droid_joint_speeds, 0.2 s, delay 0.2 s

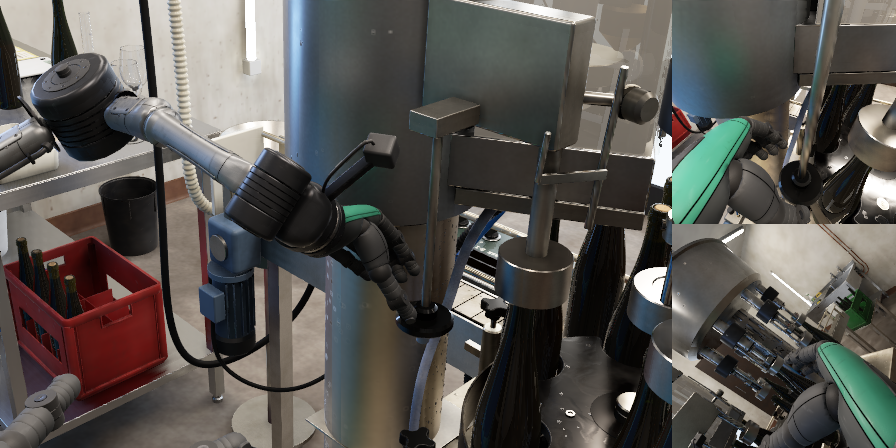R joints 39 10 19 136 46 -83 83, 455 -206 1392, 49 87 6, 87 -49 5, 96, tips 15 -12 123, 21 106 124, 4 106 125, -13 107 122, -28 104 102. L joints 122 31 -109 86 -114 97 -32, 620 208 1232, 59 -3 -81, -5 -100 0, 71, tips 15 -4 125, 21 -90 126, 4 -90 125, -12 -90 122, -27 -95 107. Torso joints 330. Camera 563 -542 1680, -2 89 -45, 100 3 1

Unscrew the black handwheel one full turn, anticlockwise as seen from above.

[0.00, 0.00, -0.01, -0.01, -0.01, 0.01, -0.01, 0.00, 0.000, 0.000, 0.000, 0.000, 0.000, 0.000, 0.000, 0.000, 0.000, 0.000, 0.000, 0.000, 0.000, 0.000, 0.000, -0.07, 0.12, -0.03, 0.06, -0.12, -0.31, -0.18, 0.56, 0.000, -0.026, 0.000, 0.000, 0.031, 0.000, 0.000, 0.001, 0.000, 0.000, 0.001, 0.000, -0.001, 0.044, 0.004, 0.000]
